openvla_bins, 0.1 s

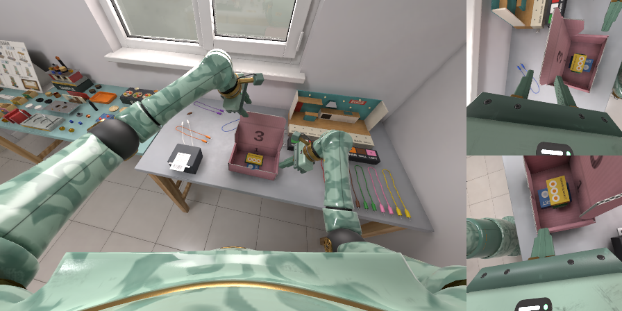R 204 39 640, -53 38 76, 25 -79 56, 0. L 49 -175 573, 43 19 88, -22 97 -11, 43. Base. Head 0 54. Camera 652, 0 -58 -81

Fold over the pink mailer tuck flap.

126 130 131 128 128 128 0 130 129 133 128 128 128 99 128 128 128 128 128
